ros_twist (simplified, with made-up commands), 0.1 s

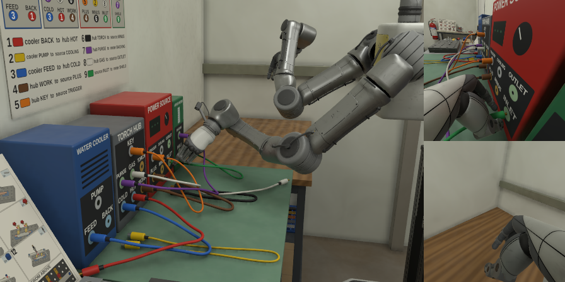R 505 -442 292, 37 21 -91, 43 -90 -3, 18, tips 15 27 134, 16 75 136, 7 47 80, -11 43 71. L 754 142 69, 63 -2 -77, 1 -100 3, 9, tips 16 -33 134, 16 -69 136, 8 -48 69, -11 -46 62. Base. Camera 330 1410 507, 22 -94 -27, -97 -23 0

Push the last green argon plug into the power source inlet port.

right_twist: {linear: {x: 0.000, y: 0.000, z: 0.000}, angular: {x: 0.00, y: 0.00, z: 0.00}}
right_gripper: {position: 0.018}
right_thumb: {thumb_x: 0.000, thumb_y: 0.000, thumb_z: 0.000}
right_index: {index_x: 0.000, index_y: 0.000, index_z: 0.000}
right_middle: {middle_x: 0.000, middle_y: 0.000, middle_z: 0.000}
right_ring: {ring_x: 0.000, ring_y: 0.000, ring_z: 0.000}
left_twist: {linear: {x: 0.000, y: 0.000, z: -0.010}, angular: {x: 0.00, y: 0.00, z: 0.00}}
left_gripper: {position: 0.006}
left_thumb: {thumb_x: -0.002, thumb_y: -0.017, thumb_z: 0.000}
left_index: {index_x: 0.010, index_y: 0.039, index_z: 0.000}
left_middle: {middle_x: 0.000, middle_y: -0.003, middle_z: 0.045}
left_ring: {ring_x: 0.000, ring_y: 0.002, ring_z: 0.040}
cmd_vel: {linear: {x: 0.000, y: 0.000}, angular: {z: 0.00}}
